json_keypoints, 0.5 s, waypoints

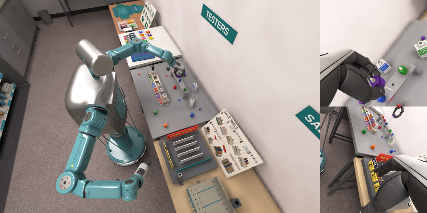R 280 -484 188, 0 0 -100, 50 86 0, 96, tips 15 -12 123, 21 106 124, 4 106 125. L 606 255 214, 1 0 -100, -100 -1 -1, 20, tips 15 -30 124, 24 -65 125, 6 -64 125. Base. Camera 380 -660 1114, 3 56 -83, 100 -9 -2
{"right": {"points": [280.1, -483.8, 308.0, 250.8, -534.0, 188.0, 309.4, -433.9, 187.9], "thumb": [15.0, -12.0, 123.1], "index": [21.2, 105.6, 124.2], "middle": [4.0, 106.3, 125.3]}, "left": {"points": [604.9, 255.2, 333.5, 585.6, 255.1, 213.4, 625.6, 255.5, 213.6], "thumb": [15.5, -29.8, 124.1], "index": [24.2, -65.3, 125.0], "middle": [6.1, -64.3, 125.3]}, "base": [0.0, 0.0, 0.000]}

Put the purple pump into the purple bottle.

{"right": {"points": [280.3, -484.0, 308.3, 250.9, -534.0, 188.3, 309.6, -433.9, 188.3]}, "left": {"points": [493.9, 238.4, 331.4, 484.1, 231.5, 211.3, 504.6, 245.5, 211.4], "thumb": [16.5, -44.9, 119.1], "index": [22.3, -56.8, 123.0], "middle": [6.1, -57.8, 122.3]}}
